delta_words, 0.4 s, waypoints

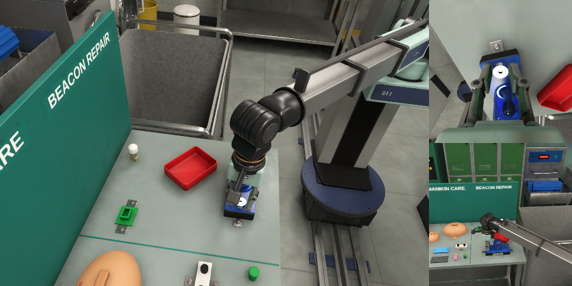R 96 599 459, 0 100 0, -95 0 32, 30. Camera 651, 4 68 74, 100 -6 0

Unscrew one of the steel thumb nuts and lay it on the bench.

R right 0 cw 2
